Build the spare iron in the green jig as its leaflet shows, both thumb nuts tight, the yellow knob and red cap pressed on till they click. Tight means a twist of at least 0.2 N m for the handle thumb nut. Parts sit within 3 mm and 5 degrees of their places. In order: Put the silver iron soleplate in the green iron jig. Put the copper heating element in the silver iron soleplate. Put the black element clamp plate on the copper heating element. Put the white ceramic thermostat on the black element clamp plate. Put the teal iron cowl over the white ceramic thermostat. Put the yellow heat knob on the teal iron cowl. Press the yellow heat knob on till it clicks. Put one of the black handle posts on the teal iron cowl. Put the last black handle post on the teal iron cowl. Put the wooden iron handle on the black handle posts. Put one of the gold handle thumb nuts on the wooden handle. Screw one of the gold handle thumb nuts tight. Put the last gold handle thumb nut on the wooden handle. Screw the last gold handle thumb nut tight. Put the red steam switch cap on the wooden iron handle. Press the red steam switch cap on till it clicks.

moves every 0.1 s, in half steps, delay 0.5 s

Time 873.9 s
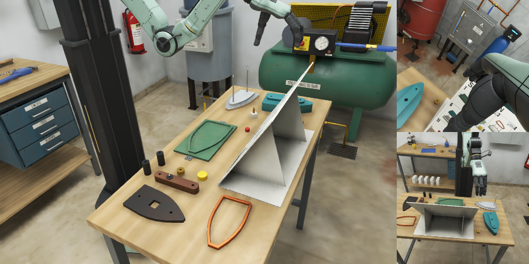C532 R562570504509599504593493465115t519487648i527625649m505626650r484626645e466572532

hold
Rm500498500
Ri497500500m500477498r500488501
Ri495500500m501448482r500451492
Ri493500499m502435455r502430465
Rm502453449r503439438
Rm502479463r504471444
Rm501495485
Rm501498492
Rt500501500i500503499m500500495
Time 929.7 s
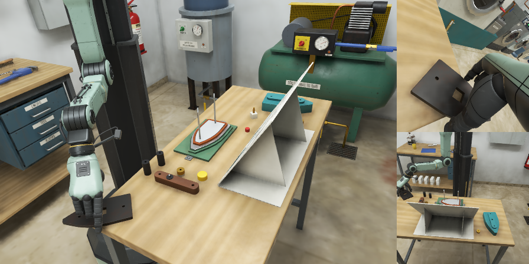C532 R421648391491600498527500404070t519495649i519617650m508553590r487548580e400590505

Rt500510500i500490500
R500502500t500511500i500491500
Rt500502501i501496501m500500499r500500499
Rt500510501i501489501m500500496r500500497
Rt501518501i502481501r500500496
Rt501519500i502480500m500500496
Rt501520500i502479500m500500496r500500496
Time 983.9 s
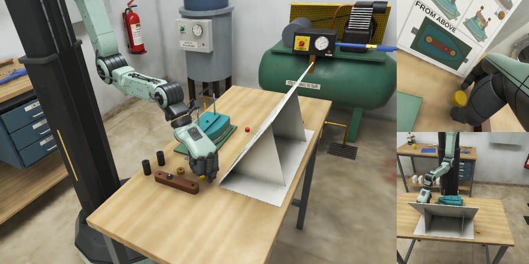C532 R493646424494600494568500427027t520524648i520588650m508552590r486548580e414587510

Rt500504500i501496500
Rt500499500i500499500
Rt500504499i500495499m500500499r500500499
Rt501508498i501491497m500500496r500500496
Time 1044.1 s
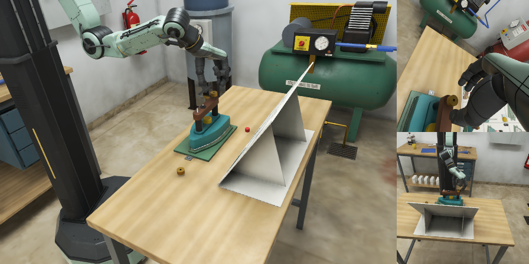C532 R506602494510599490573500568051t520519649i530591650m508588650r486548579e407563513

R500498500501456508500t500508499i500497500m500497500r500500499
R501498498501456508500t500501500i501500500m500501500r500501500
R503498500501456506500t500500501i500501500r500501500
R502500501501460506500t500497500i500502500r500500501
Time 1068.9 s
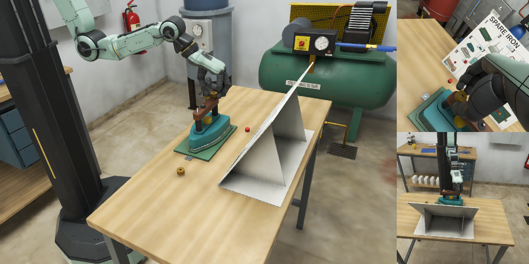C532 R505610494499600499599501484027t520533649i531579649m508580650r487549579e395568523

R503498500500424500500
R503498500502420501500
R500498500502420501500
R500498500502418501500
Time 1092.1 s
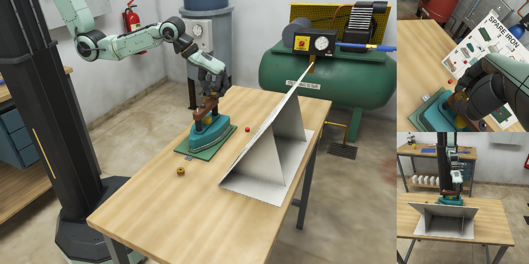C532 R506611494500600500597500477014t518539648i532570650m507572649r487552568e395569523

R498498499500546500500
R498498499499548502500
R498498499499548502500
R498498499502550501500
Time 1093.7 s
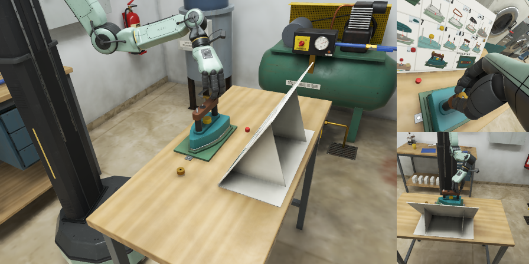C532 R506611494500600499527499404011t525540648i531568649m507574650r487552568e408564529

Rt499500500
Rt499497500i499503500m500503500
Rt497492501i500510500m500507500r500498504
Rt496492501i500512500r500497507
Rt496496500i499509500m501503500r500497508
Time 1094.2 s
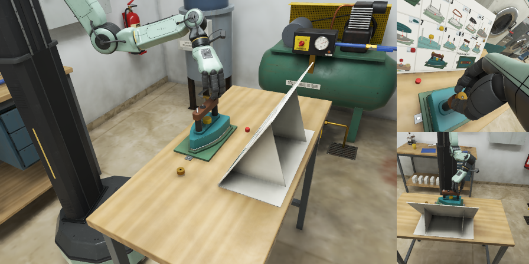C532 R506610494501600499527499404015t525538648i532570649m507575650r487552568e408564529

Ri499503500r500499506
Rr500499505
hold
hold
R494474491t500498501i500501501m500501500r500500501
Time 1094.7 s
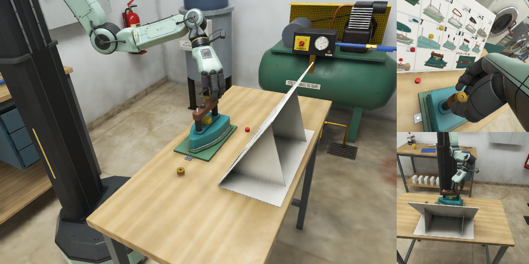C532 R506610494500600499527499404027t523533648i532577650m507580650r487551570e408564529

R487454475500502500500
R472464441501504498500i500501500
R456484409501504498500
R448494393502504497500
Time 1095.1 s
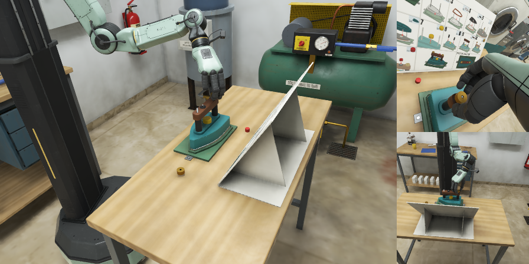C532 R506611494500600499527499404032t520531648i531582650m508582650r487548578e408564529

R447496392504506498500
R448502393506508499500
R452508395504508501500
R452522398500510500500
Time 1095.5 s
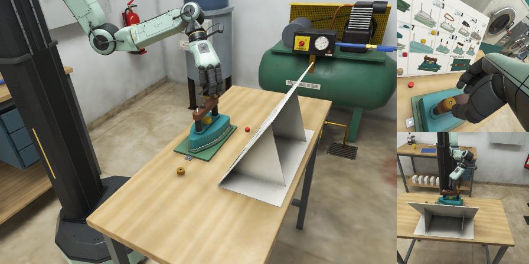C532 R503604488501600499525499403035t520529649i531583650m508583650r487548579e407565527

R452536401497512500500
R454548405496514502500
R458556413495516504500
R467572435495512504500
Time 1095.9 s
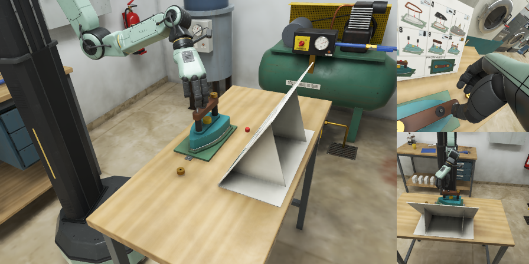C532 R491603464503600503521503402035t520529649i531583650m508583650r487548580e401566520

R479584459493508502500
R491584478
R497578490
R498566499497502500500
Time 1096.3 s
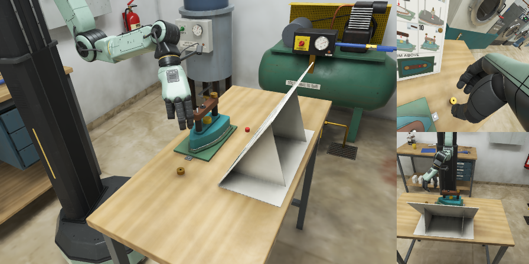C532 R481610442502600503513503401035t520529649i531583650m508583650r487548580e399566514

R500550503
R503528502
hold
hold
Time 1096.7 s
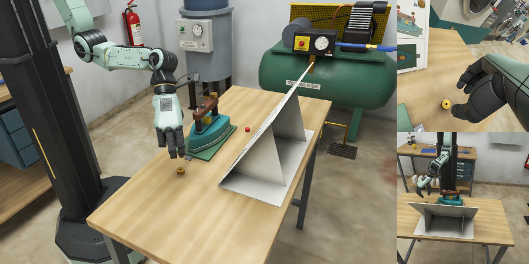C532 R475628431500600501506501400035t520529649i531583650m508583650r487548580e399565511

hold
R500516500
R502532501
R503534500
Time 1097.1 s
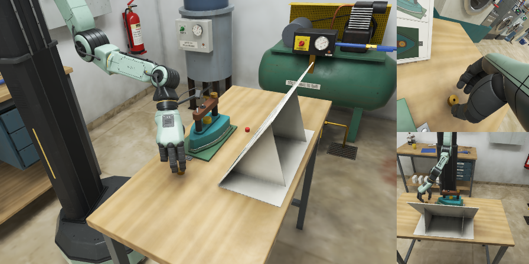C532 R475639431500600500505500400035t520529649i531583650m508583650r487548580e400565510

R503526500
R500514500
R499504502
hold
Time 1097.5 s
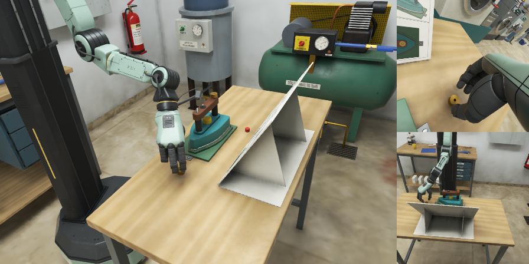C532 R475640431500600500505500400035t520529649i531583650m508583650r487548580e401565510

hold
Rt500503500i500499500m500498500
Rt500507500i500495500m500495500
Rm500495500
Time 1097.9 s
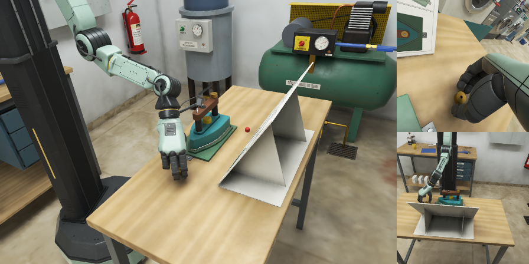C532 R476646431500600500505500400035t520529649i531583650m508583650r487548580e402564508

Rt500506500i500495500m500495500
Ri500495500m500496500
Rt500504499i499498500m500498500
Rt501513496i499495498m500494497r500500498
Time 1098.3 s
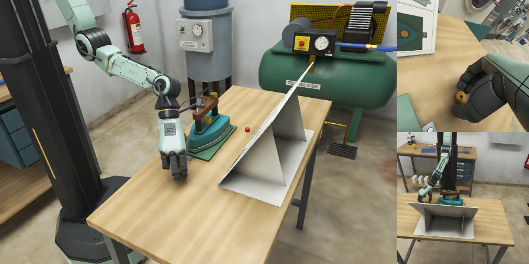C532 R476646431500600500505500400033t520530649i531583650m508582650r487548580e402564509

Rt502523492i498491497m499490495r500500496
Rt502526490i498488496m499487494
Rr500500496
R500494500500498500500i499488496r500500497
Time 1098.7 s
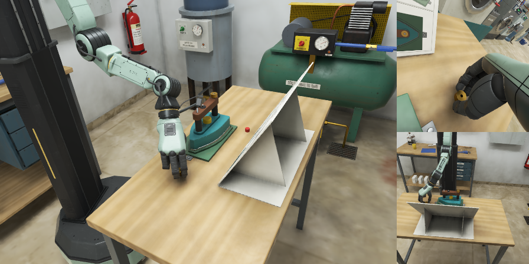C532 R475646431500600500505500400021t520536649i531576650m508576650r487548580e402564509

R502466501500492500500t502523492r500500497
R503438502500484500500r500501497
R508434506500468503500
R513446510500450507500r500501497
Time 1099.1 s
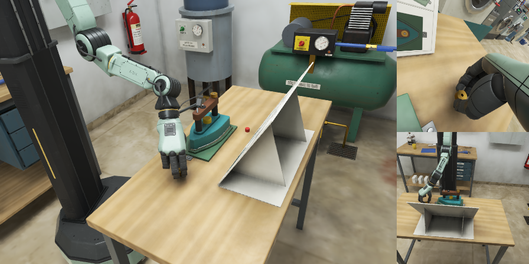C532 R475646431500600500505500400016t520541648i530575649m508576649r487548576e402564509

R517460511498442506500
R517474511498442506500i497488496r500501497
R516482509498442506500
R516482509496442505500
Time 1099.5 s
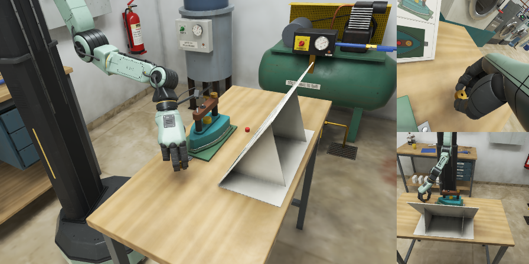C532 R476639431500600499512500401014t520541648i532575649m508574649r487549572e399565510

R514484511498442503500m500489496r500502499
R514484511498442503500
R514482511498442503500
R513482512498442503500
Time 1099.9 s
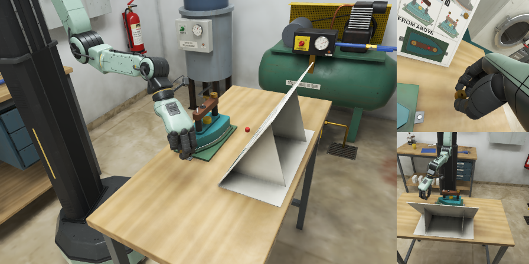C532 R479629433495600497555500417014t520541648i532575649m507574649r487550569e395567512

R513480512497442500500
R513480515499438502500
R512478517500434503500
R511474518500434503500
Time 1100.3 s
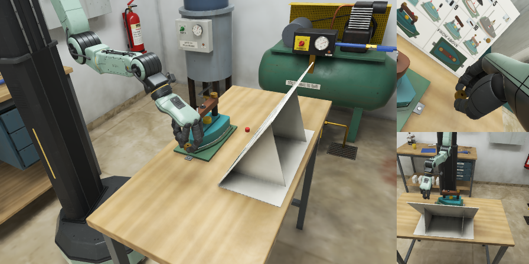C532 R483625435494599491586501449014t519541648i531575649m508574649r487552567e394567510

R510472520502434504500
R507468528508436509500
R505462536513438512500
R503460545515436514500
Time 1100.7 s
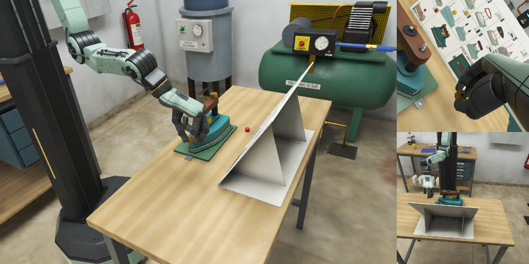C532 R486621438497599486600502493014t519541648i531575649m508574649r487552567e396565506

R503462552515436514500
R505466559513436510500
R507474560511434506500
R509480557509436502500
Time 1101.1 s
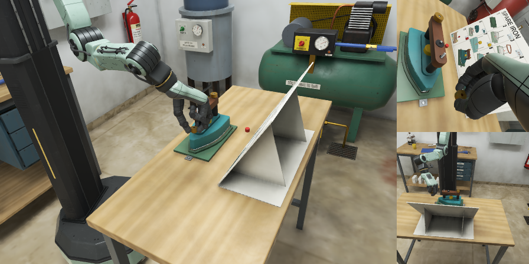C532 R488614444500599488591505542014t519541648i531575649m508574649r487552567e402560497

R510482553508440499500
R507492543506450499500
R506502532506464499500
R503504520504480501500
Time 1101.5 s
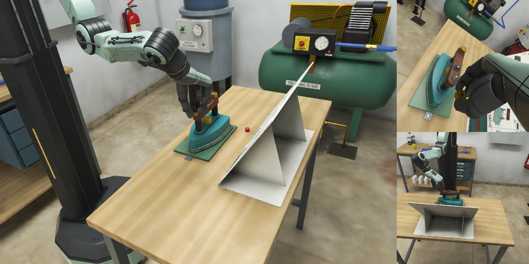C532 R489606456497600495559506580014t519541648i531575649m508574649r487552567e412553490

hold
Ri497487496
hold
hold
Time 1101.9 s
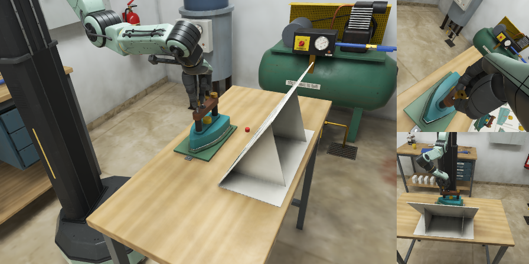C532 R491604465500600498525502597014t519541648i531575649m508574649r487552567e421547490

R501504496502500497500
R500510490506500495500
R497514490505500496500
R498516493502500497500
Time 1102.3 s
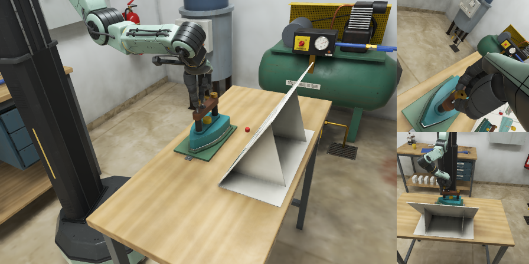C532 R491604468500600500516500599014t519541648i531575649m508574649r487552567e423546490

R498518499
R500518500
R500512500
hold
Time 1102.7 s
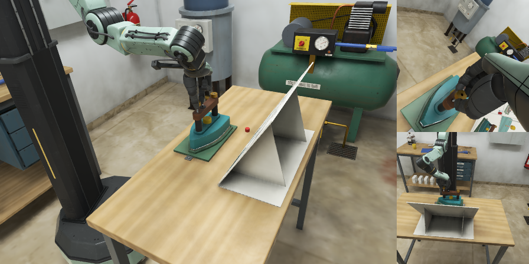C532 R491606467502600503516497599014t519541648i531575649m508574649r487552567e423545488

R500500500
hold
R500500500500502500500
R500500503498518503500t504521492i497486495
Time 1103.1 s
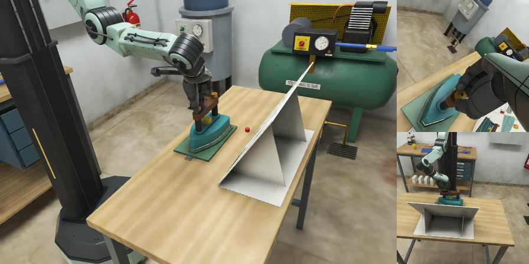C532 R491610466503600503516496599014t519541648i531575649m508574649r487552567e423545487

R501498508495540506500
R503498510494562505500
R502498507496578502500t504524492m500491496
R501498506500584500500
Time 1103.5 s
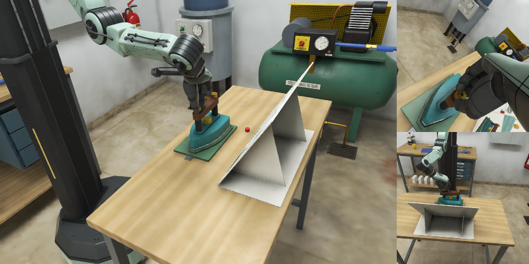C532 R491610467503600503516496599014t519541648i531575649m508574649r487552567e423545488

R500500503501584498500
R500500503500584497500t504525491i498489496
R502498504498580499500t504523492i498490497m500493497
R503498502500576500500t504522492
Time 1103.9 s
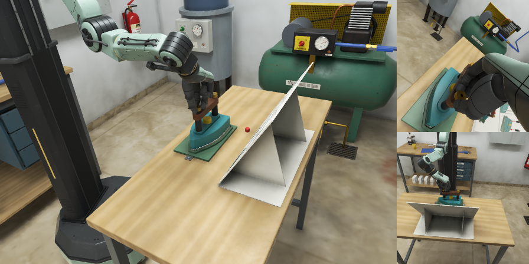C532 R491610467500600500550501587014t520539648i531574649m507572648r487552567e417552492

R503498502500570497500m500493497
R503498502498566499500t504521493i498491497
R504498501498566499500m500494498
R504498501498564499500
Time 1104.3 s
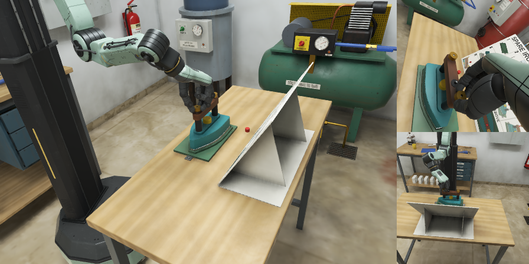C532 R491610467500600500588500547014t519539648i530573649m507572648r487552567e402563504

R504498501498562499500
R504498501498560499500
R504498501498560499500t504519494
R506498499500560500500
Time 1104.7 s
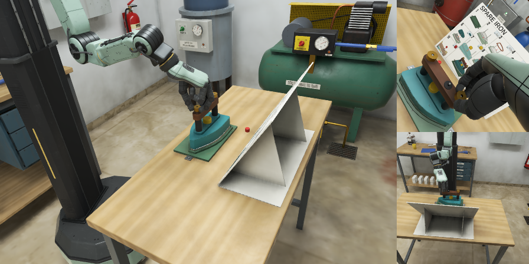C532 R491610468499600501599501488015t519539648i530573649m507572649r487552567e393568515

R504498498499562502500
R504498498499564502500m501494498
R504498498499566502500
R503498500500568500500
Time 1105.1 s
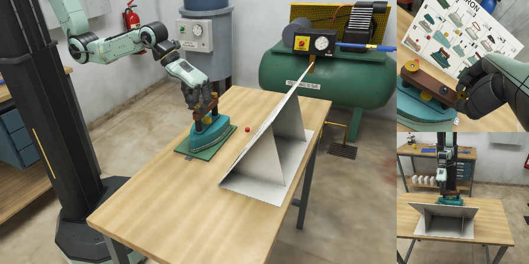C532 R491610468500600500583500444015t519539648i530573649m507573649r487552567e389570521

R503498500500572500500
R504500498499576502500t503516495i498493498m500495498
R504500498499578502500t501507498i499497499m500498499
R501498498499576502500t500501500i500501500m500501500
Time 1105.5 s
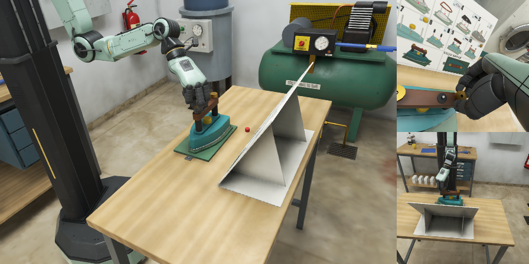C532 R491610468500600501553500415015t519539648i530573649m507573649r487552567e393569522

R502498497500538503500t500499500
R501498498500486503500t501500500i500501500m500501500
R500498500500448500500t501500500i500501500m500501500
R500500500500430500500t501499500i500502500m500502500
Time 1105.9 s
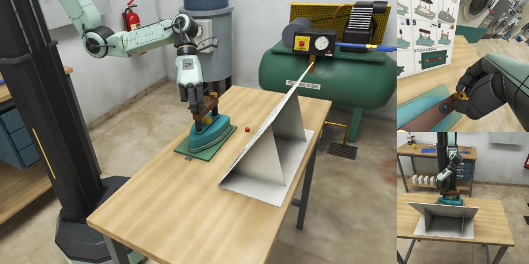C532 R491610468501600500501500400015t519539648i530573649m508573649r487552567e404566522

R498500499500424500500t500497499i500503500m500504500
R498500499500426500500i500502500
R498500499498428499500m500502500
R500500500498432499500t500498500r500498505
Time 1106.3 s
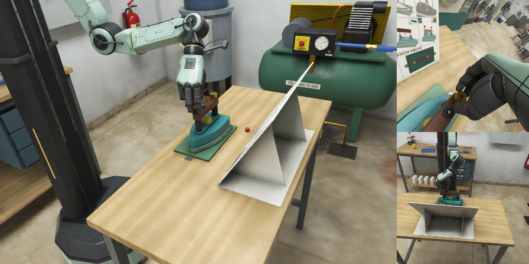C532 R491610468500600500481500402019t519536649i530575649m508575649r487552567e412562521

R500500500501436498500i500501500r500498506
R498500499501438498500t500499501i500502501m500501501r500499506
R498502499501440498500r500499506
R500502500500440500500m500501500r500499506
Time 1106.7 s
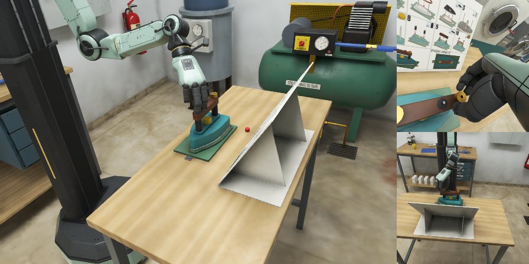C532 R491609468499600500537500407025t519534648i530577649m508579649r487552567e398568522

R500500500500440500500r500498505
R500500500501438498500
R500500500501438498500
R500500500502436501500
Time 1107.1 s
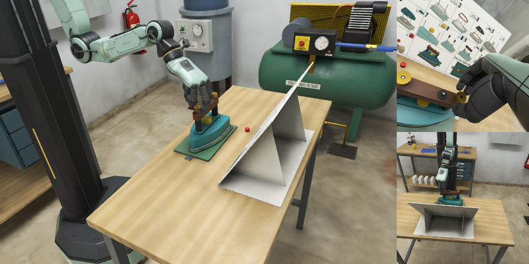C532 R491609468500600500572500431027t519532648i530578649m508579650r487550573e390570522

R498502499502434501500
R500500497503430500500
R501500498502426501500
R500498500502422501500
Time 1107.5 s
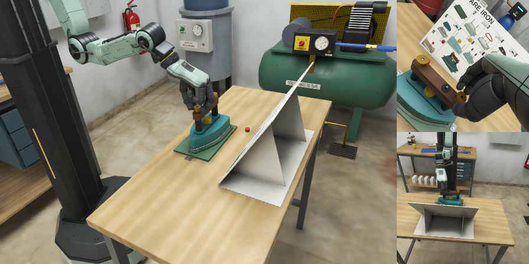C532 R491610468500600499597500477029t519532649i530580650m508580650r487548579e390569518

R500500500502418501500
R500500500502416501500
R500498500502416501500
R500498500500414503500t500501500i500499500
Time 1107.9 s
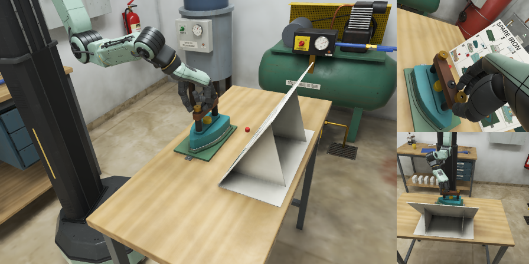C532 R491610468500600499596500528029t519532649i530580650m508580650r487548579e396566510

R500498500500414503500t500505500i500495500m500497500
R500498500500418503500t500506500i500494500m500495500
R499498502500434503500t500506500i500494500
R499496502500466503500t500501500m500495500
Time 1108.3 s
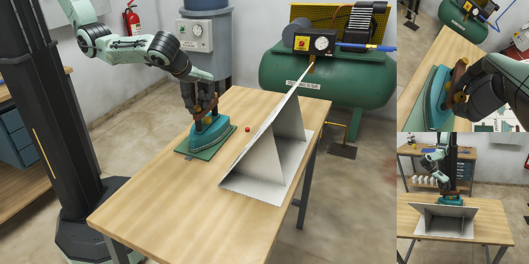C532 R491610468501600499561500579029t519532649i530580650m508580650r487548579e409558498

Rt501510497i500495498m500498499r500500499
R499498502t502520494i499491497m500494497r500500497
Rt502523492i498490496m500493496r500500496
R499498502500512500500
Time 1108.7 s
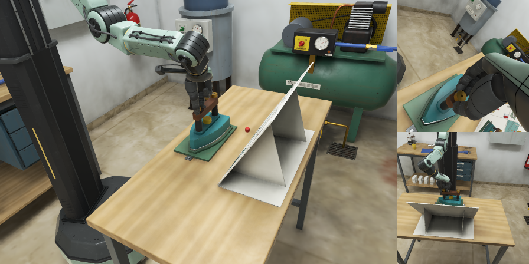C532 R491610467501600500509500600022t519535649i530576650m508578650r487548579e425544489

R498500503500536500500i498490496r500500497
R499500504500558500500t503522492i498488496m499493497r500500497
R499498504500574500500t504525491i498487496m499492497r500500497
R500498503500582500500t504526491r500501497
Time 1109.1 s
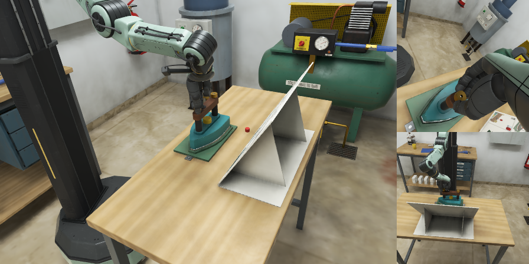C532 R491610467501600500494500600017t519537649i531573650m508573649r487548577e429540487

R500500503500586500500r500501497
R500500503500588500500r500501497
R500498503501586498500
R500500503500582497500t504524492i498489496m500494497r500501498
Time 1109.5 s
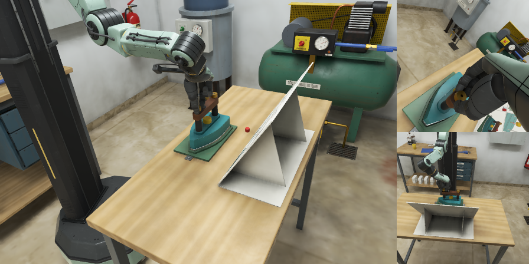C532 R491610467500600500519500598016t519538648i530573650m508573648r487548574e423546489

R500500503498578499500t505523492
R502498504498574499500t505522493m500495498r500502499
R502498504498572499500i499489496r500502499
R502498501498568499500t505523492
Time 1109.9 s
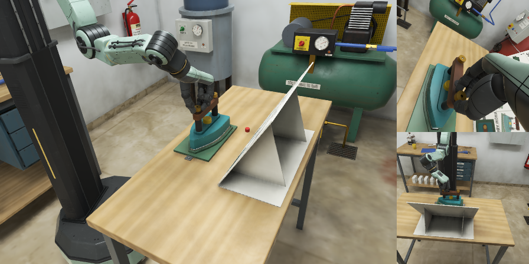C532 R491610467499600500579501561016t518538648i530573650m507573648r487549570e408559499

R503498502498564499500
R503498502500562500500
R503498502500562500500
R503498502498562499500t505523492i498489496m500493497
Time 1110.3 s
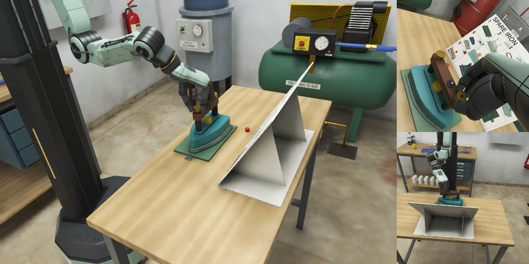C532 R491610468500600500599500514016t518538648i530573650m507573648r487551568e396567511

R503498502498560499500
R503498502498560499500
R504498501500562500500
R503498500499564502500t505524492i498488496
